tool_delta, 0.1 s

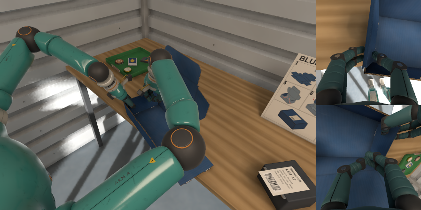R -23 506 629, -13 92 36, -73 -34 60, 0, tips 0 -3 144, 12 1 146, -12 4 147. L -117 568 663, 39 88 29, 59 0 -81, 14, tips 0 16 144, 12 -15 145, -12 -16 145. Base. Camera 1424, 0 65 76, 100 0 0

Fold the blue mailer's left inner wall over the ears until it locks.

R513471512513503514500t500506498i500497498m500493497 L502501503499513502486t500497499i500504499m500503499 B500500500
